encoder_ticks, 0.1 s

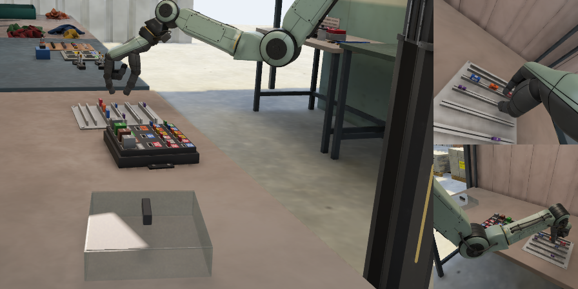R joints 21 24 83 20 -70 -30, 720 -148 929, 8 1 -100, 98 15 8, 10, tips 19 36 148, 21 77 150, 8 52 89, -13 48 79. Torso joints 725. Base. Camera 464 1461 1269, -2 -96 -29, -100 1 6
2282,2322,2992,2279,1246,1707,10,19,36,148,21,77,150,8,52,89,-13,48,79,725,0,0,2048

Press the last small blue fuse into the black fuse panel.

2298,2345,2933,2292,1280,1677,9,19,36,148,20,77,150,8,52,89,-13,48,79,725,0,0,2048
